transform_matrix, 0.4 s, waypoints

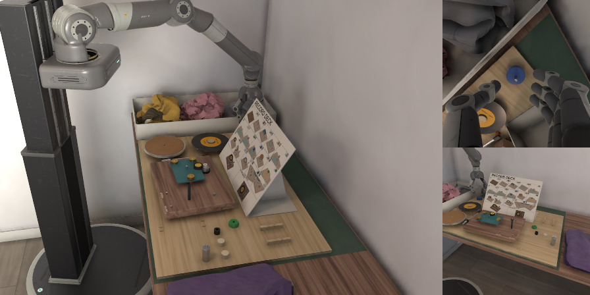R 676 360 99, 4 -2 -100, 88 -47 5, 62, tips 0 -44 176, 30 41 178, 0 42 178, -30 41 178. Base. Camera 602 -1379 959, -3 87 -50, 100 5 3
matrix: 0.467 0.883 0.042 0.676 0.884 -0.467 -0.018 0.360 0.004 0.045 -0.999 0.099; gripper: 0.062; thumb: 0.000 -0.044 0.176; index: 0.030 0.041 0.178; middle: 0.000 0.042 0.178; ring: -0.030 0.041 0.178
base: 0.000 0.000 0.000

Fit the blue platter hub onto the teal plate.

matrix: 0.459 0.887 0.042 0.677 0.888 -0.459 -0.017 0.360 0.004 0.045 -0.999 0.039; index: 0.030 0.042 0.178
